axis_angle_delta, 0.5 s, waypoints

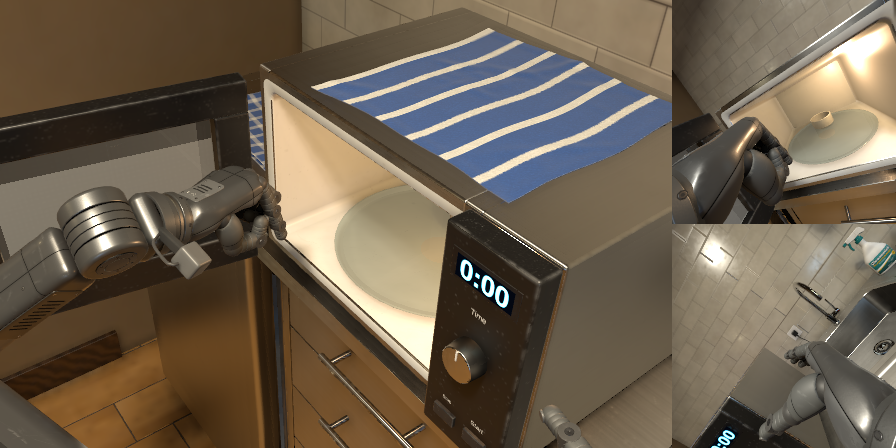R 511 -9 1142, 55 83 10, 83 -56 7, 96, tips 15 -12 123, 21 106 124, 4 106 125, -13 107 122, -28 104 102. L 470 432 1060, 60 -1 -80, -78 -23 -58, 0, tips 21 -44 81, 17 -48 125, 6 -44 74, -10 -40 66, -22 -39 60. Camera 113 -165 1589, 48 64 -60, 81 -59 1

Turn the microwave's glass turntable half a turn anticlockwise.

right position: 0.0 0.0 0.0; rotation: 0.91 -0.36 0.19 0.1
left position: 1.5 -0.4 -1.4; rotation: 0.89 0.39 -0.21 8.8; thumb: 0.0 0.0 0.0; index: 0.0 0.0 0.0; middle: 0.0 0.0 0.0; ring: 0.0 0.0 0.0; little: 0.0 0.0 0.1
